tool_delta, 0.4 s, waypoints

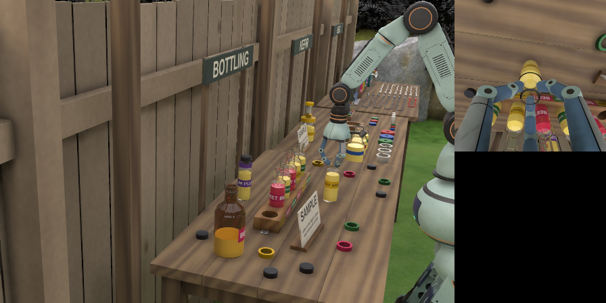R 410 594 1842, 0 100 0, -67 0 -74, 24, tips 0 -20 145, 17 10 145, -17 10 145. Base. Camera 743, 1 30 96, 100 -4 0

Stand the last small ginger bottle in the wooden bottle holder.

R499506482500500500486t500519491i477486486m524486485 B500500500
